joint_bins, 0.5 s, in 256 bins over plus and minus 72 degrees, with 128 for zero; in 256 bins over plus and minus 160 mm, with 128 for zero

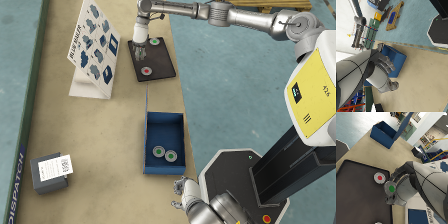R joints 36 53 -18 59 92 -85 -80, 635 -516 81, 0 -1 -100, 27 96 -1, 47, tips 13 19 134, 26 81 135, 7 84 135, -11 47 60. L joints 28 62 -35 121 90 -57 -74, 553 217 151, 44 -17 -88, 36 93 0, 36, tips 14 -25 134, 25 -77 136, 7 -77 135, -10 -43 72. Torso joints 801. Base. Camera 725 492 1141, -15 -52 -84, -99 10 11

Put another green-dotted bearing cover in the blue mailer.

113 132 127 176 128 137 159 77 127 128 127 128 129 128 128 128 128 128 128 128 128 128 128 128 128 128 128 89 128 128 128 128 128 128 128 128 128 128 128 128 128 128 128 128
